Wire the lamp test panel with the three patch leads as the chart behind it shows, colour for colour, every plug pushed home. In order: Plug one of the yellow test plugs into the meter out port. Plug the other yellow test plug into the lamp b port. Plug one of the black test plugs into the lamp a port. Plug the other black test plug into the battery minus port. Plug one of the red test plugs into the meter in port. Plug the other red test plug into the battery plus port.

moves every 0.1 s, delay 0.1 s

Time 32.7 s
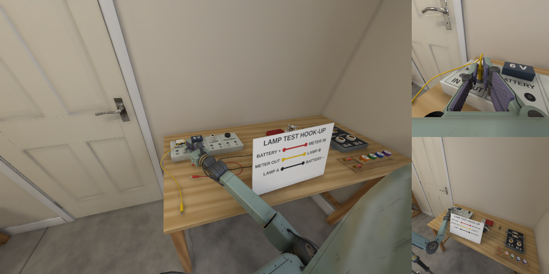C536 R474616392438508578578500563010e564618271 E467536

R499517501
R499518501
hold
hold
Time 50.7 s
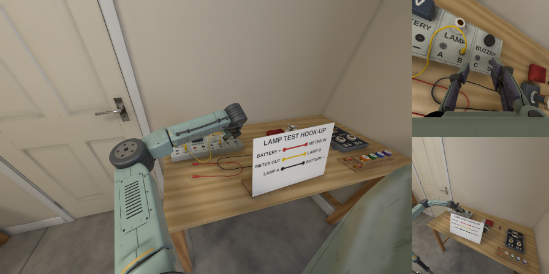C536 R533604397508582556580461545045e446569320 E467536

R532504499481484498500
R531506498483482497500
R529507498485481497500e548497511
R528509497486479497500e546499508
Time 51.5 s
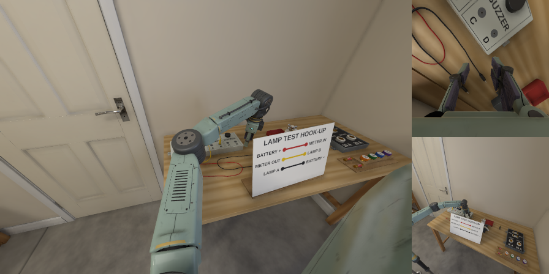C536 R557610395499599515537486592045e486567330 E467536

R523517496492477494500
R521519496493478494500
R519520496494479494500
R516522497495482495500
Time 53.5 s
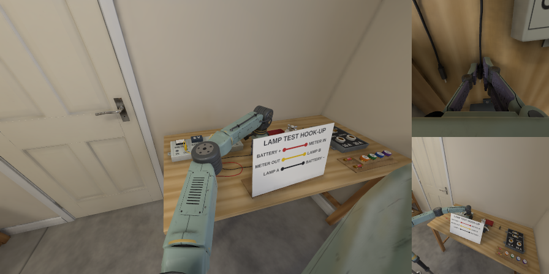C536 R571630393509600501488500599011e500580330 E467536

R490476499500505503500
R479464500501512507500
R468462500501518511500
R461465500503521514500
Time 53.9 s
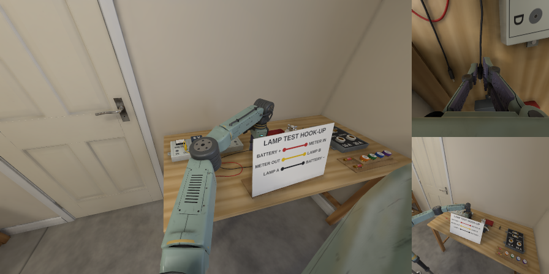C536 R565620393502600502500498600010e499575330 E467536

R457470501504522514500e477477499
R454475502506521512500e466479499
R450476504508521511500e453481495
R448478505510521509500
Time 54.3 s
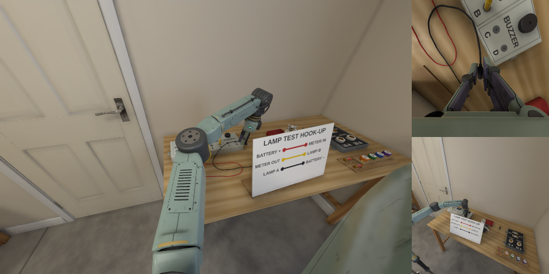C536 R546608393486598512531493595010e489566330 E467536

R448480506512520509500
R449481507514520508500
R452482506515518508500
R455483505516517509500e447488478
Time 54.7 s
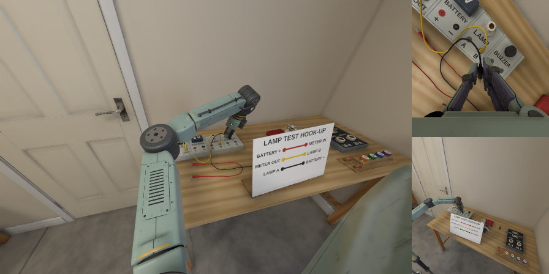C536 R525599396481592535559482579010e466561326 E467536

R462484503517515510500
R468486501518514510500
R473488499520513510500
R477491497520512510500
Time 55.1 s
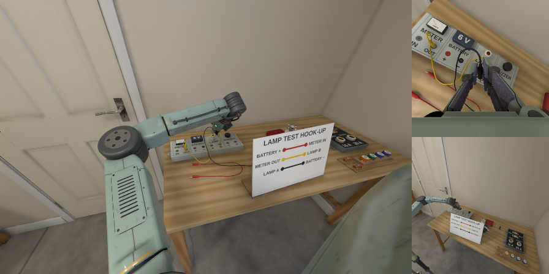C536 R510593397479577561577474559010e446556317 E467536

R482493495521511511500
R487499494520509511500
R492505493520508513500
R499511493519508514500e494499494
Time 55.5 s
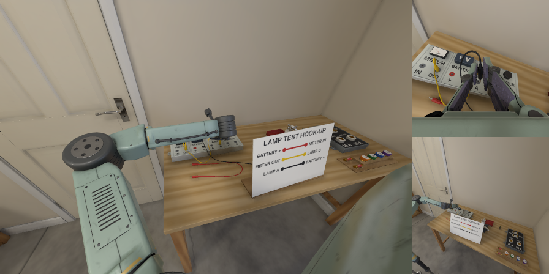C536 R503591395480552583589473538010e433556308 E467536

R505516493517507515500
R510524493516506517500
R514529495515505518500
R514533504513505516500
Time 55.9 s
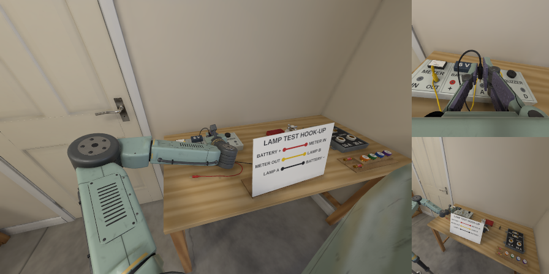C536 R505599392480525595596487523010e433556309 E467536

R511533512511504513500
R504526519506502508500
R500516520502501504500
R498507513
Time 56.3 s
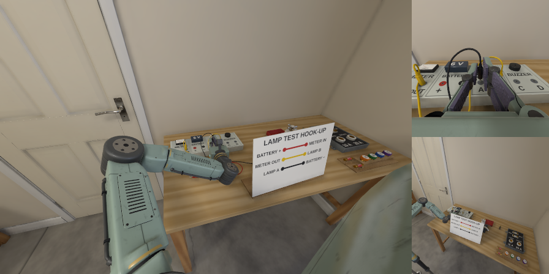C536 R509611397482509598598500519010e442564316 E467536

hold
hold
R500500500
hold
R501502502
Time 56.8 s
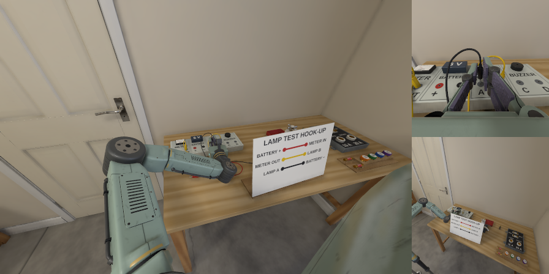C536 R508612399482509598598501518010e442565317 E467536

R501504503
R501508502
R500510501
R500507500
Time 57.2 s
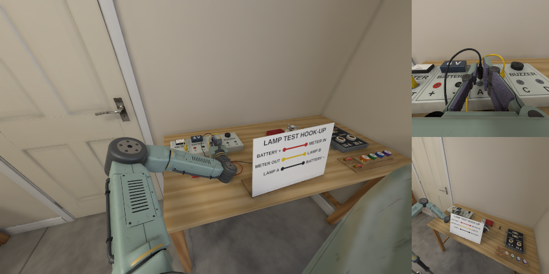C536 R509614400482509598598500518010e443566318 E467536

Re502498501
R500502500
hold
R500502500
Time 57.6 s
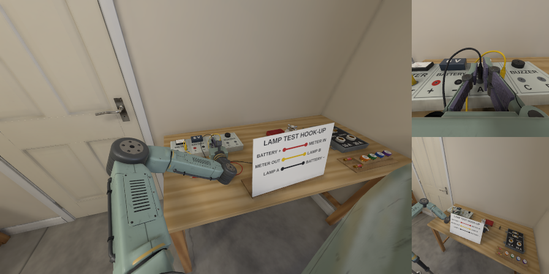C536 R509615400482509598598501518010e444566318 E467536

R500506500
R500511500
R500514500
R500515500
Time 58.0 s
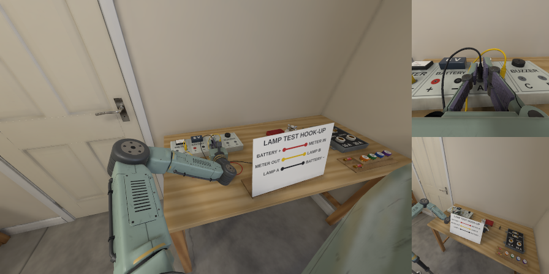C536 R509617400482508598598500518010e444568319 E467536

R500516500
R500517500
hold
hold
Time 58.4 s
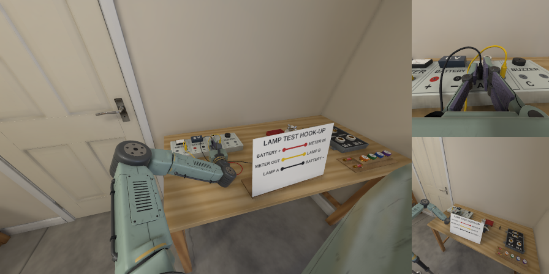C536 R509619401482506598598500518011e444570320 E467536

R500506500
R500501500
R500500500
hold
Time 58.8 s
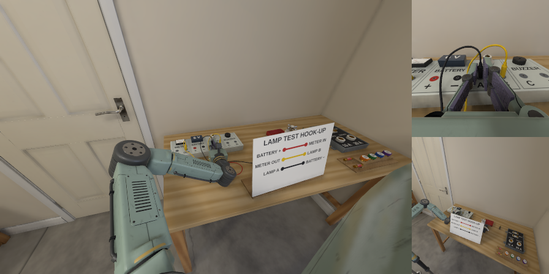C536 R509618400482508598598500518010e444569319 E467536

R501500500
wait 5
R501500500
hold
hold
R501500499500501500519
hold
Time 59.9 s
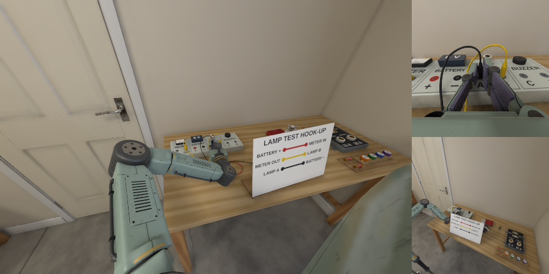C536 R509618400482509598598500518010e444569319 E467536

R501500498
R501499497
R502496489
R503491481499499499500
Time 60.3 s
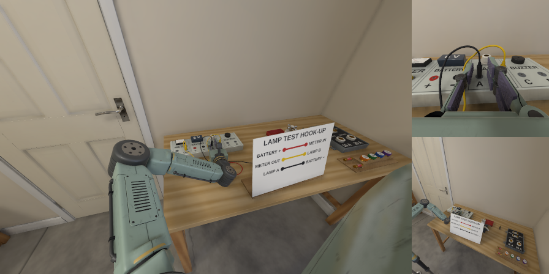C536 R509618399483509598598500517030e444569318 E467536

R505483481495498496500
R506476485489498492500e492482492
R505477492485498488500e490483490
R506484496482498485500e489489490
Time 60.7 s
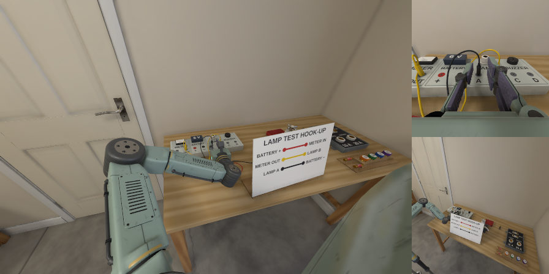C536 R511613393482515597598497519030e441564316 E467536

R506490499481498484500
R506491499481498484500
R507491499480499484500
R509493498480499484500
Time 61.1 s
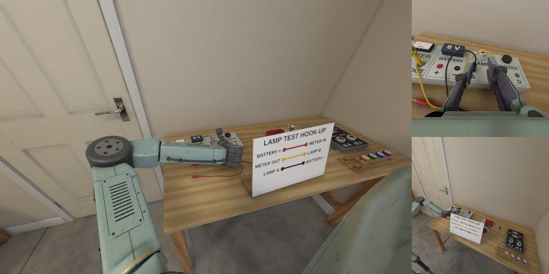C536 R514606391486546588595481525029e437561313 E467536

R512494498480498484500
R515495497480497484500
R519496496480494486500
R522498495481492488500e523498515
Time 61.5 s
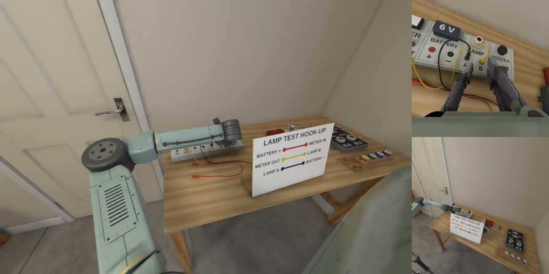C536 R519603390497571570588468535030e437563313 E467536

R528500494481488492500e533497520
R532501493481485495500e543495523
R535504491482483498500
R536505491483481499500
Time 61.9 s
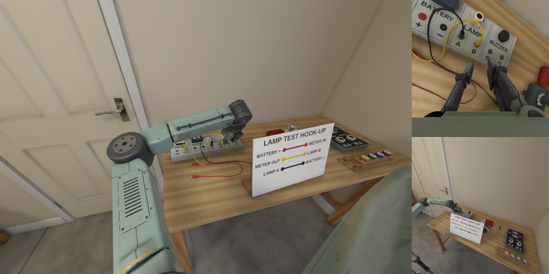C536 R530603388498588547576471558030e450563321 E467536

R537507490484481500500
R537508490485481499500
R538511489486480498500
R539514489486480495500
